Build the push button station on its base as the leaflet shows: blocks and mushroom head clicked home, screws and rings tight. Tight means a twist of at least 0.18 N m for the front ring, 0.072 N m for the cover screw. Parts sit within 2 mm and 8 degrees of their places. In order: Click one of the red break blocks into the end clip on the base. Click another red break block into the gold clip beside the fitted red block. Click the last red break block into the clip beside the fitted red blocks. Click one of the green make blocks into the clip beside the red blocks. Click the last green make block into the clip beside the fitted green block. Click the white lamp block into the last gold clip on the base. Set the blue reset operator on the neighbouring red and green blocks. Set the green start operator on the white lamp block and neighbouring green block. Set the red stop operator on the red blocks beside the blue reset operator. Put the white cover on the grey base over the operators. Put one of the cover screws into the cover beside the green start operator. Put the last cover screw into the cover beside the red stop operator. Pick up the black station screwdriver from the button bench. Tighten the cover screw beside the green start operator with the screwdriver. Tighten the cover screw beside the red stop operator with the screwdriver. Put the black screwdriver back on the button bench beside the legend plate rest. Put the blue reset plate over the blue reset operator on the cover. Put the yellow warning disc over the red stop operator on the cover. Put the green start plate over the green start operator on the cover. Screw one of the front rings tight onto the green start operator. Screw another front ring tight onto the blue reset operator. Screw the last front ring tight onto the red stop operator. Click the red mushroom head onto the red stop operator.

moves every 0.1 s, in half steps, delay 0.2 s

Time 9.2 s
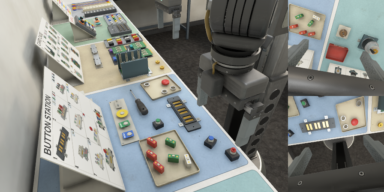C539 R517576432500600500462500593110e506465480 L533579319500600500538500407110e590488309

hold
R492506507500510500500
R481514515500526500500
R462530531500554500500
R441546548500584500500
R426558561500606500500e432562555
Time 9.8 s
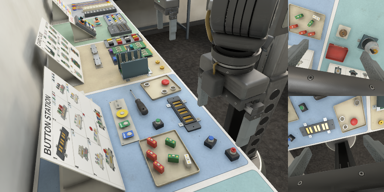C539 R514578434500600500474500597110e505467481 L533579318500600500538500407110e590488309

R418564564500614500500e421582572
R418570566500614500500e425594575
R420578564500612500500e431606577
R430586557500602502500e444604564
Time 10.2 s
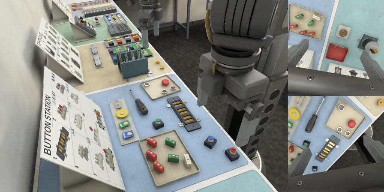C539 R499590446501600500546500589110e492479492 L533579318500600500538500407110e590488309

R441596548500588502500e455608551
R460588533500562502500e468600534
R479568517500532502500
R492540505500510502500
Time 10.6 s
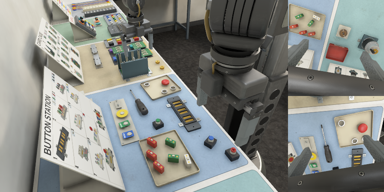C539 R486606456500600500589500545110e480500505 L533579319500600500538500407110e590488309

hold
R502502498
hold
R500500500500500500500
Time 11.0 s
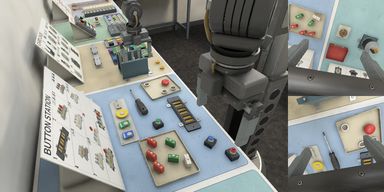C539 R484616458500600500595500531110e477510507 L533579319500600500538500407110e590488309

hold
L500498500
R500498500 L504496496
L509492489500498502500
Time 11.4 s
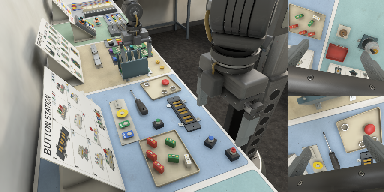C539 R484616458500600500595500531110e477510507 L533579319500600500538500407110e590488309

L515488483500494502500
L519484479500494504500
L520480475500492504500e536490494
L526478472502492504500e542488493
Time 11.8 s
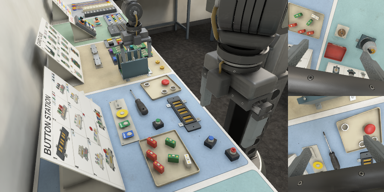C539 R484616458500600500595500531110e477510507 L535577316499600500540500408110e593488309

L530476470502490506500e550490493
L534476470502490506500e557496490
L538476469505490508500e561500490
L542478469507488508500e567504489
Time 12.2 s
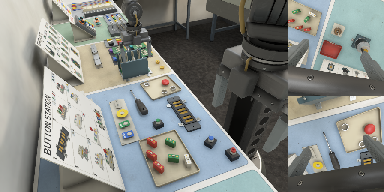C539 R483616458500600500595500531110e477510507 L540572310495600501545503411110e602486307

L546480469507488510500e573510489
L548484473509488509500e575518489
L547486479511490511500e578522491
L545492485513490511500e576530491
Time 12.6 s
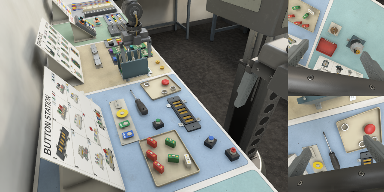C539 R484616458500600500595500531110e477510507 L549568304489599505552510415110e616487305

L543496491515490513500e576538491
L538502497517492515500e572548491
L532508502517494515500e570556491
L526514506519496515500e559568490
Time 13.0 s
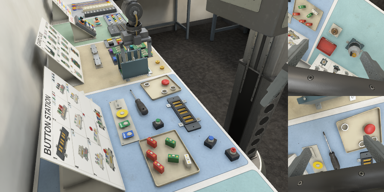C539 R484615458500600500595500531110e477510507 L558566301479597514556523421110e632493303

L517520513519496515500e549572491
L507526518519498517500e540576493
L497530522517500517500e530580494
L486530525517502515500e513588489
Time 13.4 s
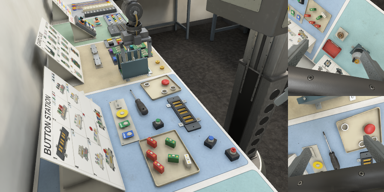C539 R484615458500600500595500531110e477510507 L563570303467591525555540427110e644507301

L476532532517502515500e497588488
L464534536517506515500e485584489
L449534548517512515500e467590492
L442534556517516513500e449590491
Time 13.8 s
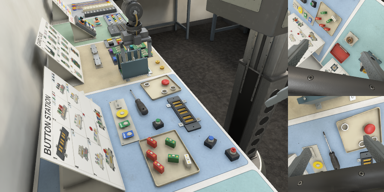C539 R484615458500600500595500531110e477510507 L560576308458583536549554432110e648524300

L432528563515520513500e435578492
L427528571513524513500e427566495
L421524580511530513500e414552496
L422520585509536513500e402542499
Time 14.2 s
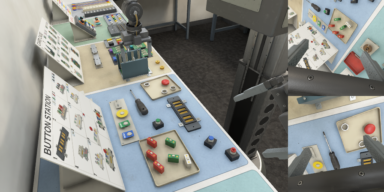C539 R484616458500600500595500531110e477510507 L547583320456574551534566433110e639541298

L424516589507538512500e390530501
L426512591503540510500e386514506
L430506589497542510500e384496510
L436502585493542511500e387482514
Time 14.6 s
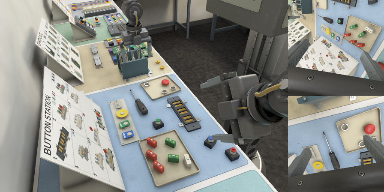C539 R484615458500600500595500531110e477510507 L533587335463568564514572432110e619551297

L441498580489540509500e389472520
L449496574485540509500e393460523
L454494565480540507500e400444529
L459494553476538508500e404432531
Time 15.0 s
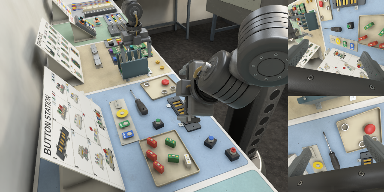C539 R484616458500600500595500531110e477510507 L518587354480569569486568428110e595548300

L465492540474534506500e414424534
L468488528472532506500e422424539
L471486518470530506500e431422541
L474484506470526506500e443416544
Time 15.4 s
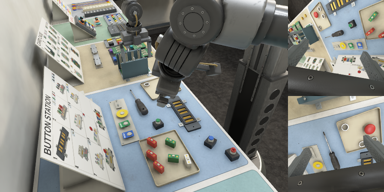C539 R483616458500600500595500531110e477510507 L509586364494580560463554425110e575535306

L476482496470524504500e451418543
L475478488468522504500e457416547
L477476482468518504500e465422546
L478472477470516506500e475426544
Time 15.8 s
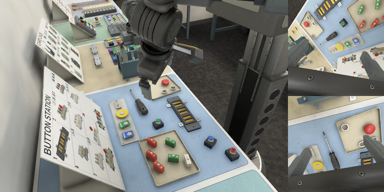C539 R484615458500600500595500531110e477510507 L504583365501590543447537424110e562518314

L482470473472514504500e481432541
L484468471472512504500e485434541
L486468469474510504500e489440539
L488470471478508503500e494448534
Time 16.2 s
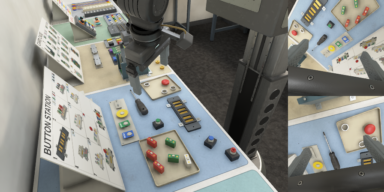C539 R484615458500600500595500531110e477510507 L499577360502597523437519424110e557503323

L488470475480506503500e496456532
L490472477482504503500e496462528
L493476480486504503500e497470522
L495482484488502501500e499476518
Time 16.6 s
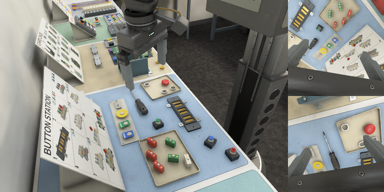C539 R484616458500600500595500531110e477510507 L497571354501600508433506426110e555492330

L497488488492502501500e499484514
L498492494
hold
hold
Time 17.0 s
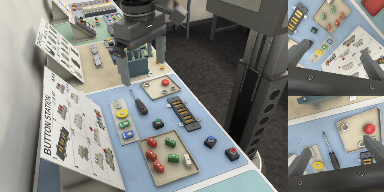C539 R484616458500600500595500531110e477510507 L496567351500600501432501427110e554487334

hold
L502518500498500500460e500502498
L500542500498500500460e496508498
L500578500500500500460e487532491
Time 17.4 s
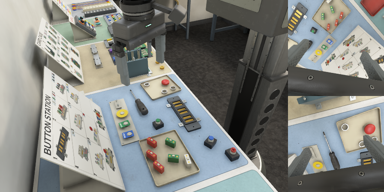C539 R484616458500600500595500531110e477510507 L496567351500600500432500427110e554487335

L500606498500500500460e481564479
L500626498500500500460e476586476
L500630498500500500460e477586482
L500630500500500502468e477584490
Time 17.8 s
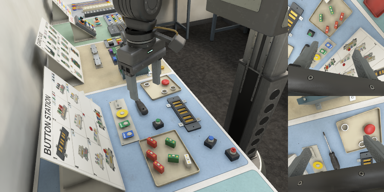C539 R484615458500600500595500531110e477510507 L496581351500600500432500427073e552493333

L500630502500500502500e478584495
L500630502e478586501
L500628500e478588507
L500626500e481584511
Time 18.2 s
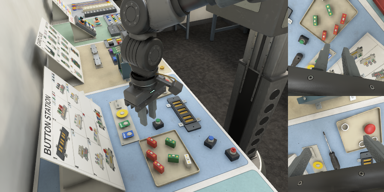C539 R484615458500600500595500531110e477510507 L496611351500600500432500427026e547511330

L500618500
L502590500
L502560500
L500528500
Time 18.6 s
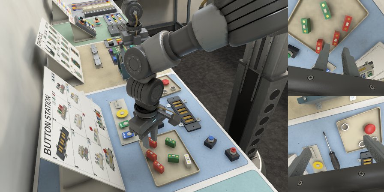C539 R483616458500600500595500531110e477510507 L496637351500600500432500427026e543528333

hold
hold
hold
hold
L500516502
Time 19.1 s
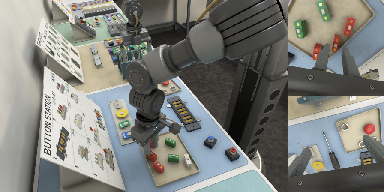C539 R484616458500600500595500531110e477510507 L496642351500600500432500427026e542535334

L500534502
L500546502
L500542500e500544506
L500526500
L500510500
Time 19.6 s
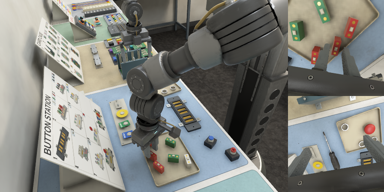C539 R484616458500600500595500531110e477510507 L496647351500600500432500427026e541539335

hold
L500500502500500500474
L500498500
hold
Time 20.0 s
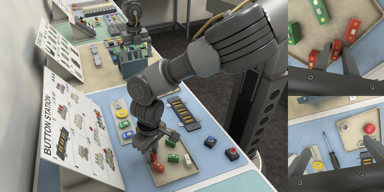C539 R484615458500600500595500531110e477510507 L496651351500600500432500427026e542543336

hold
hold
hold
L502480502
L505458510500508500500
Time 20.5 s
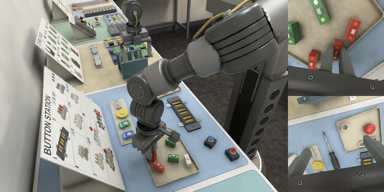C539 R484616458500600500595500531110e477510507 L496651351500600500432500427013e542543336

L517438539500532500500
L533432572500562500500
L545444601500586500500
L552466617500600498500e472452538
